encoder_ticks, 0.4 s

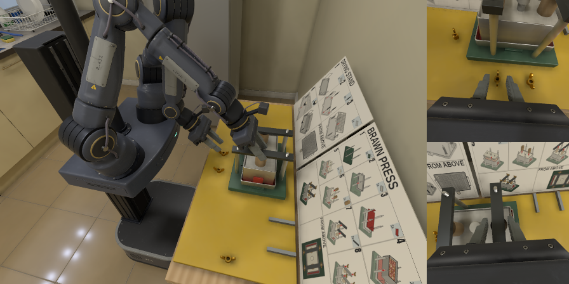R joints -68 54 -59 110 48 13 162, 528 -54 160, 58 0 -81, 1 -100 0, 40. L joints -48 54 -4 140 53 -53 170, 363 38 63, 71 1 -71, 1 -100 0, 34. Torso joints 541. Base. Camera 514 -541 665, -20 69 -70, 97 24 -5
1275,2657,1379,3301,2589,2201,3890,40,1507,2662,2004,3640,2653,1443,3987,34,541,0,0,2048

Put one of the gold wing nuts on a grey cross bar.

1302,2545,1391,3325,2587,2247,3694,40,1610,2726,2060,3609,2605,1372,3964,34,541,0,0,2048
